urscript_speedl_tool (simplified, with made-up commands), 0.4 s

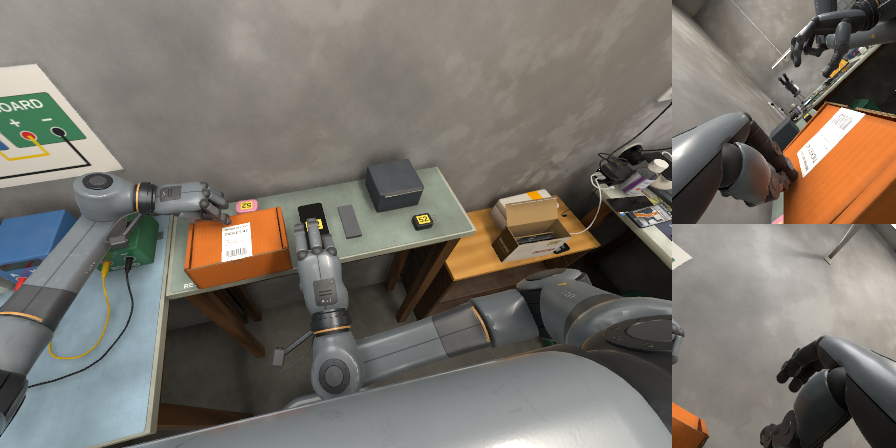R -52 459 275, -17 42 89, -6 -91 42, 50, tips 17 13 124, 27 80 125, 6 80 125, -13 40 66. L -254 527 382, 48 86 17, -85 51 -13, 0, tips 13 -49 121, 24 -50 125, 6 -44 72, -13 -40 65. Base. Head -12 55. Camera 621, 0 82 57, 100 0 0

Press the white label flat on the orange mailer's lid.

right: speedl(in_tool([0.000, 0.000, 0.000, 0.00, 0.00, 0.00]), a=5)
right: rq_move(122)
right: set_thumb([0.000, 0.000, 0.000])
right: set_index([0.000, 0.000, 0.000])
right: set_middle([0.000, 0.000, 0.000])
right: set_ring([0.000, 0.000, 0.000])
left: speedl(in_tool([0.017, -0.005, -0.006, 0.00, 0.00, 0.00]), a=5)
left: rq_move(255)
left: set_thumb([0.001, -0.009, -0.004])
left: set_index([-0.001, 0.019, -0.010])
left: set_middle([0.000, 0.000, -0.008])
left: set_ring([0.000, -0.001, -0.006])
set_base([0.000, 0.000, 0.000])
set_head([0.00, 0.00])
